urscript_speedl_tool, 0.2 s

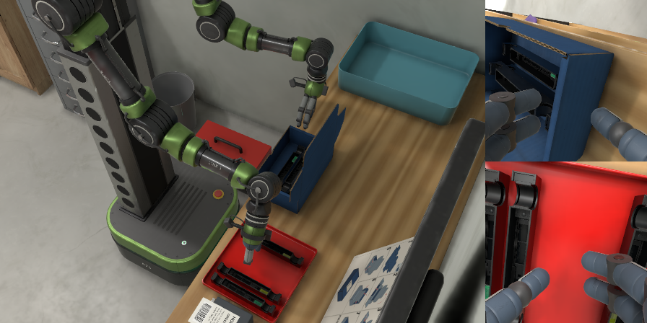R -47 1439 745, -9 100 -2, 28 5 96, 26, tips 0 -22 146, 12 21 147, -12 21 147. L 129 1433 1207, -29 71 -65, 28 71 65, 39, tips 0 29 145, 12 -28 146, -12 -28 147. Base. Camera 1522, -4 80 59, 100 5 0

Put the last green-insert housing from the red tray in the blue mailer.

speedl(in_tool([-0.007, -0.197, 0.027, -0.10, -0.13, 0.61]), a=5) # right
rq_move(202) # right
set_thumb([0.000, 0.000, 0.000]) # right
set_index([0.000, 0.000, 0.000]) # right
set_middle([0.000, 0.000, 0.000]) # right
speedl(in_tool([0.000, 0.000, 0.000, 0.00, 0.00, 0.00]), a=5) # left
rq_move(175) # left
set_thumb([0.000, 0.000, 0.000]) # left
set_index([0.000, 0.000, 0.000]) # left
set_middle([0.000, 0.000, 0.000]) # left
set_base([0.000, 0.000, 0.00])
